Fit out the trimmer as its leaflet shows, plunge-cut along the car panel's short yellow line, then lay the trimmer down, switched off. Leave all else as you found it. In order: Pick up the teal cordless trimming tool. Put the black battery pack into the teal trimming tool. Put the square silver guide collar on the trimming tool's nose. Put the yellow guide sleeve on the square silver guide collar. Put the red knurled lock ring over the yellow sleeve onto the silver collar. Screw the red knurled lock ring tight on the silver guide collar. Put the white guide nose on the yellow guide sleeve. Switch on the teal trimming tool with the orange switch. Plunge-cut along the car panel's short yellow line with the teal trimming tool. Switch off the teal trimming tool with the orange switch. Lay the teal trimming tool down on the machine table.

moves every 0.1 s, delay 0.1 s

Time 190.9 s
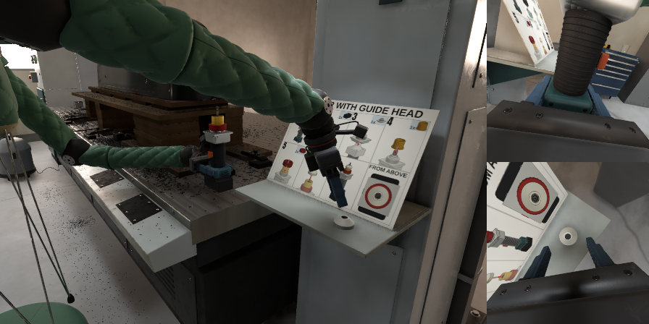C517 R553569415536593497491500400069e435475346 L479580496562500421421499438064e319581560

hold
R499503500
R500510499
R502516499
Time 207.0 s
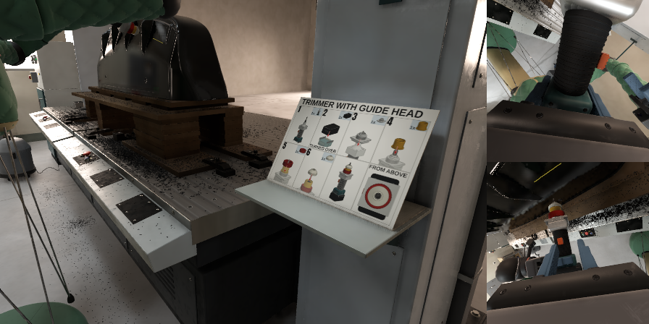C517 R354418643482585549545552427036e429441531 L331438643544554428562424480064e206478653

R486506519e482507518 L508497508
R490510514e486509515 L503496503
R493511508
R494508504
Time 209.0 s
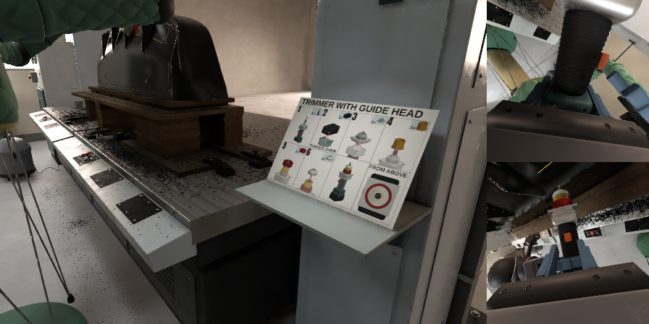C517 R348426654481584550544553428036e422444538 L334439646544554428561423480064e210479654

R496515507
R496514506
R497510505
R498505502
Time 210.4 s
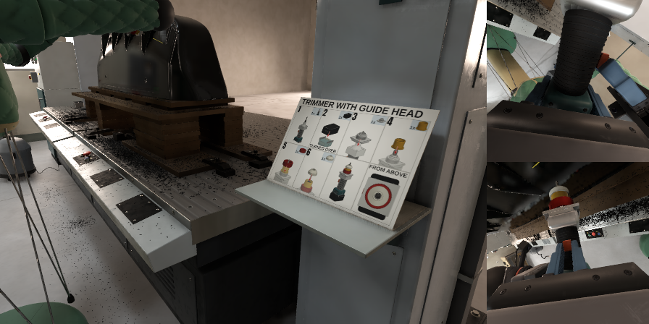C517 R346434658480584551544554428015e421449540 L334439646544554428561423480064e210479654

R503499500
R505500502
R506501503
R505500502
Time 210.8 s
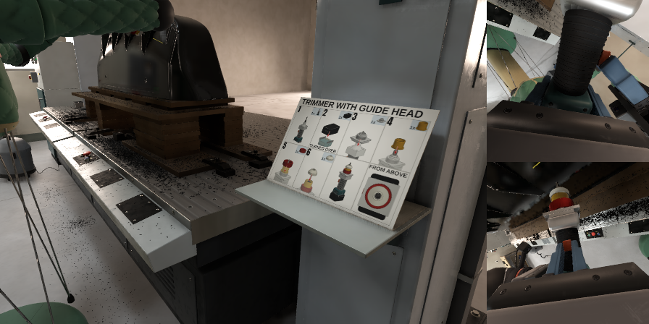C517 R347435660479584551545554429015e421450540 L334439646544554428561423480064e210479654

R503500501
hold
hold
R501498498
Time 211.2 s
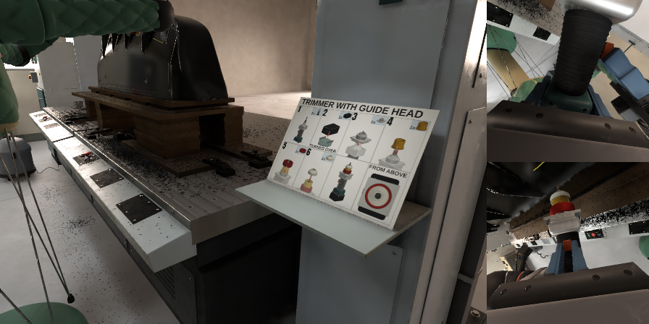C517 R348435661479584550545554429015e421450540 L334439646544554428561424480064e210479654

hold
R500498497500500500500
hold
hold
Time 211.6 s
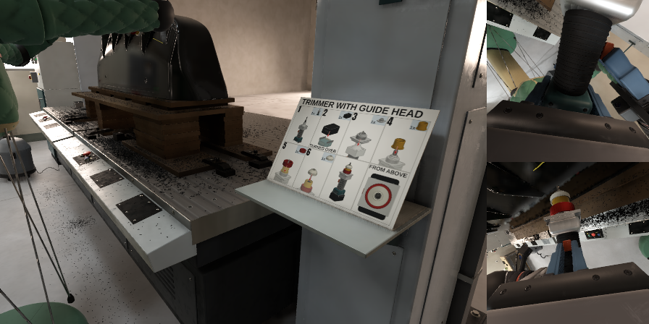C517 R348435661479584550545554429015e421450540 L334439646544554428561424480064e210479654

hold
R500498497
hold
hold
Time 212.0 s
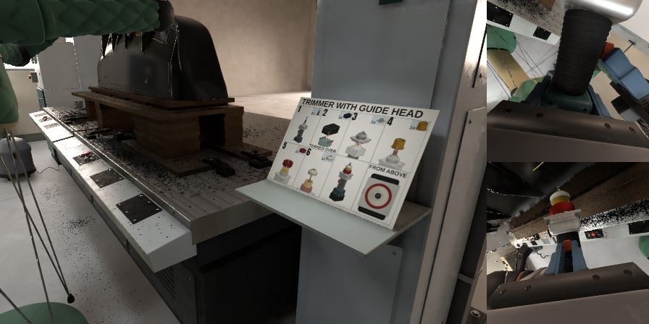C517 R348435660479584550544554428015e421450540 L334439646544554428561424480064e210479654

hold
R500498498500500500521
hold
hold
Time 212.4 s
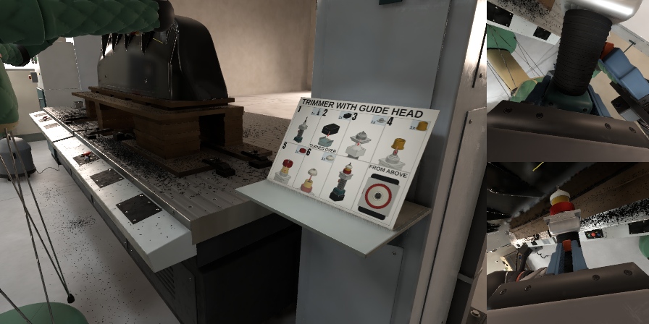C517 R348435660479584550544554428021e421450540 L334439646544554428561424480064e210479654

hold
R499498497
R501495495
R503489493501500499500
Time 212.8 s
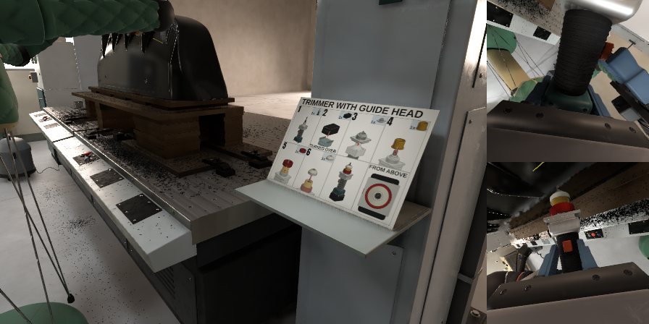C517 R348435660479584550544554428036e421450540 L334439646544554428561423480064e210479654

R505483489501501499500
R507480485501501500500
R510489481502503501500 L499495500
R514505479503506501500 L499495503
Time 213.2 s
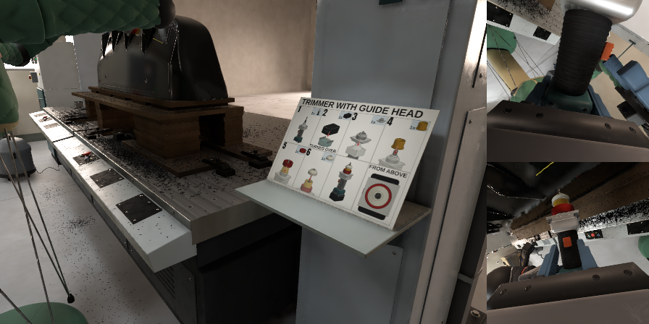C517 R350430657480584551544554429036e423447538 L334439646544554428561423480064e210479654

R517523480505509501500 L499495508
R519534481506510501500 L499495511
R519542482506511501500 L497495515
R518542482506511501500 L496495518
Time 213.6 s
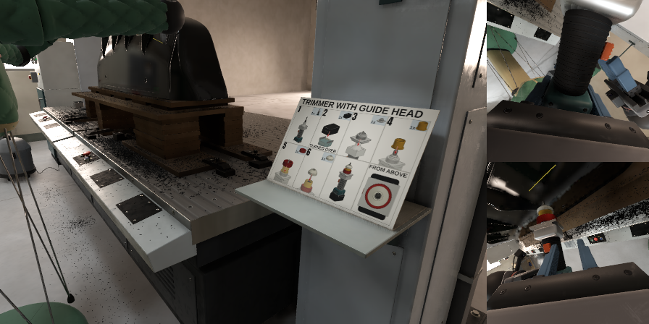C517 R357439649486580559535560428036e433455529 L334439649544554428561423480064e211479654

R516542483506511501500 L496494520502500498500
R516544484505511501500 L496494521
R516544485505511501500 L498495518
R516542486505510501500 L501497514
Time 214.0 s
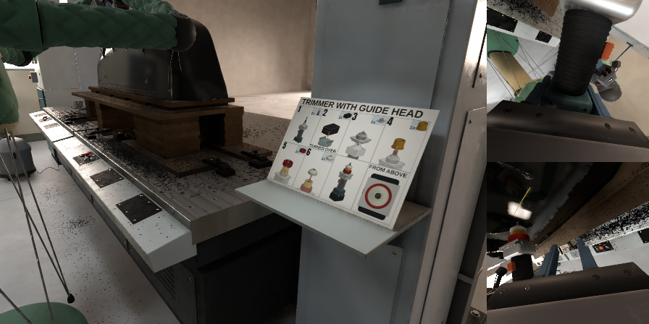C517 R365460642497573568520567429036e444472517 L332438659544554429561423480064e213479655

R514537488505509501500 L504498510
R512531489504507501500 L505497509
R508523491503505500500 L505497506
R505515493502504500500 L504497504
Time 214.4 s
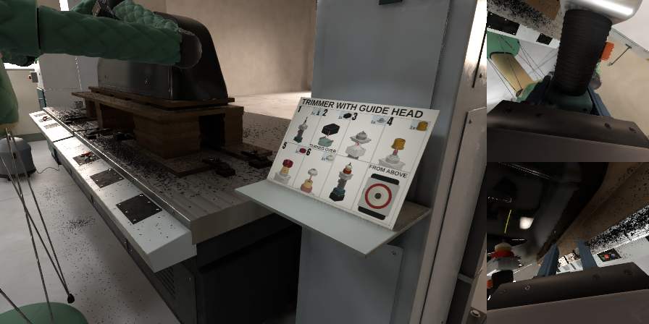C517 R372476638504568573510572432036e448484510 L334439665544554429561423480064e216479656

R502507496 L502497502
R500502497
hold
L499495498
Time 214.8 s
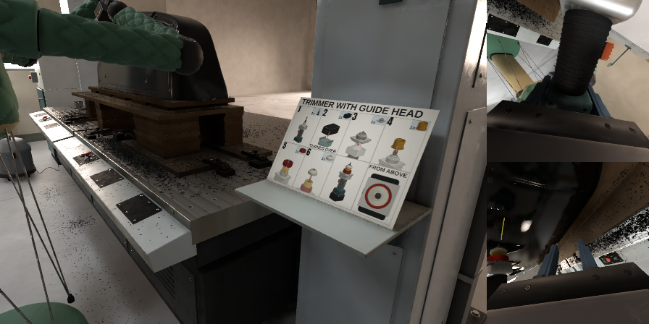C517 R372480637506568574508573432036e448486509 L335440666544554429561423479064e217479656

hold
hold
hold
R501498499 L501495498
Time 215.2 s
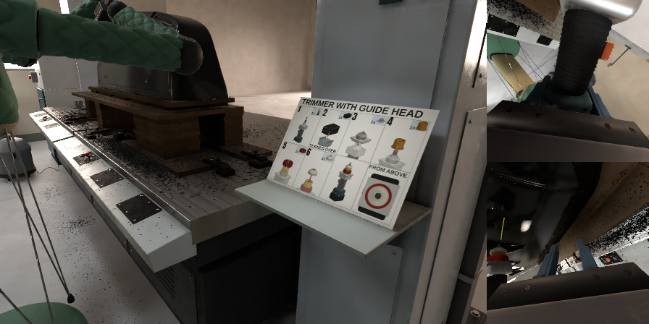C517 R373480637506568573508573432036e448486509 L335440666544554429561423479064e217479656

hold
hold
hold
L500496498
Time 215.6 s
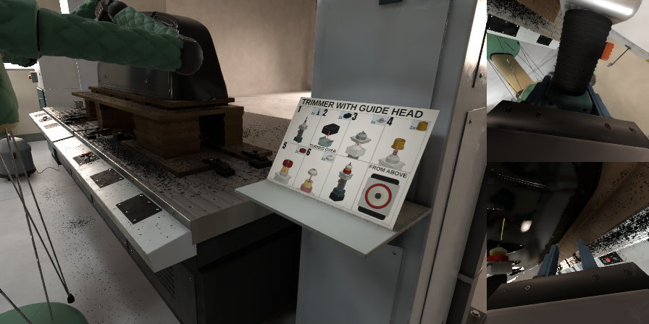C517 R373480637506568573508573432036e448486509 L335440666544554429561423479064e217479656

L501498499
L502499499
L503499499
L503498498
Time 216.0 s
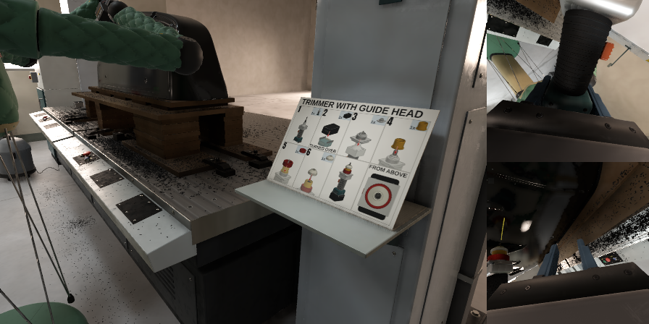C517 R373480637506568573508573432036e448486509 L336441666544554429561423479064e218480656

L503497498
L504497499
L504497499
L502497500
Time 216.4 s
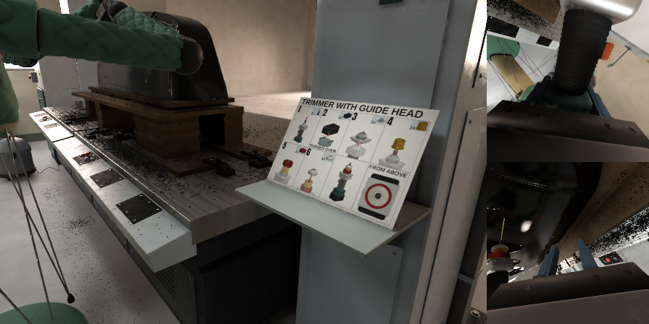C517 R373480637506568573508573432036e448486509 L338442666544554429561423479064e219480656

L500496501
L499495502
L499495501
L499495501
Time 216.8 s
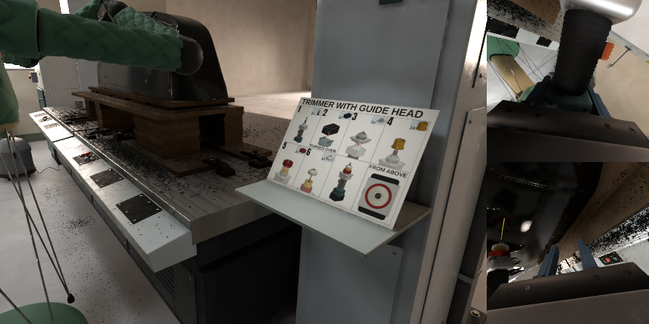C517 R373480637506568573508573432036e448486509 L338442667544554429561423479064e219480657

L499495501
L499495502
L499495501
L499495501
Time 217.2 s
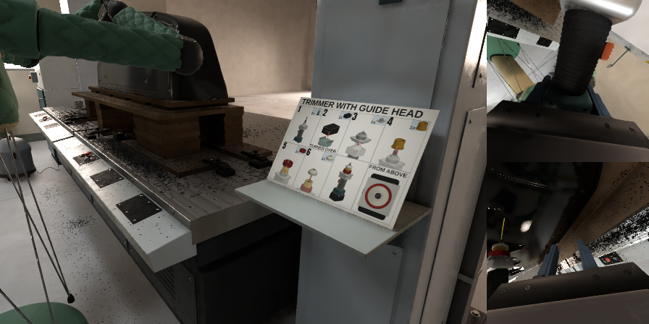C517 R373480637506568573508573432036e448486509 L338442668544554429561423480064e220480657

L499495501
L499495502
L499495502
L499495501
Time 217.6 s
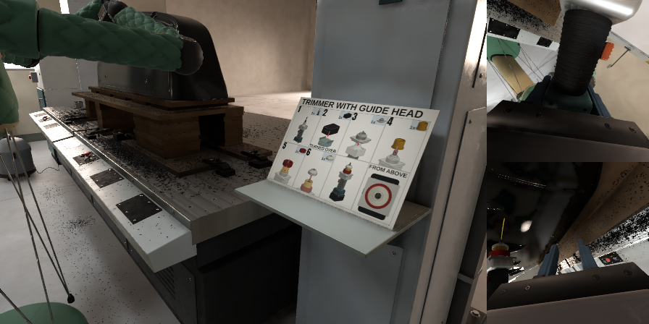C517 R373480637506568573508573432036e448486509 L338442669544554429561423479064e220480657

L499495501
L499495502
L499495502
L499496498
